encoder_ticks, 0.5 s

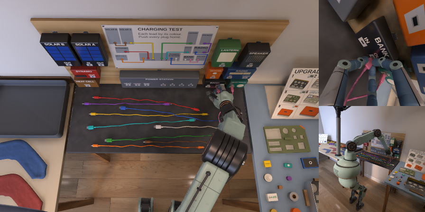R joints 25 53 86 -57 -30 98, 682 -228 838, 80 6 -60, 36 -84 41, 12, tips 0 -17 147, 7 4 143, -13 9 145. Torso joints 263. Base. Camera 172 38 1877, 35 3 -94, 10 -100 1
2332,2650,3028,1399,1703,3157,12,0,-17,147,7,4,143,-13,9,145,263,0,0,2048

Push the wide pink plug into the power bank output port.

2329,2656,3017,1396,1707,3162,0,0,-2,140,-1,-1,137,2,-5,136,263,0,0,2048
